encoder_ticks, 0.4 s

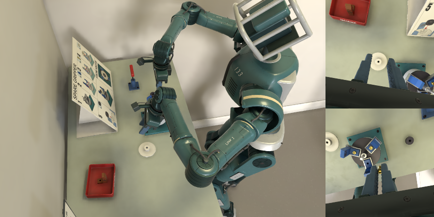R joints 101 12 -89 92 -84 92 61, 439 20 1065, 9 0 -100, 33 -94 3, 9. L joints 104 60 -97 123 -106 84 76, 461 247 1054, 43 8 -90, 21 -98 1, 32. Torso joints 420. Base. Camera 249 908 2006, 12 -63 -77, -98 -18 -1
3200,2182,1030,3095,1092,3090,2744,9,3234,2729,944,3450,841,3000,2918,32,420,0,0,2048

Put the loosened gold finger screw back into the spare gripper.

3162,2109,1020,3053,1108,3081,2742,0,3223,2818,952,3405,840,2954,2761,32,420,0,0,2048
